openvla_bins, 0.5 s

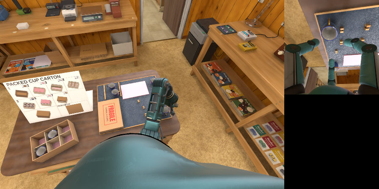R 149 60 817, -3 36 93, -92 -37 11, 72, tips 0 -44 153, 39 22 152, -38 22 152. Base. Camera 824, 0 -55 -83

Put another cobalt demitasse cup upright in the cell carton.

131 129 129 128 128 128 125 128 128 128 128 128 128 128 128 128 128 128 128
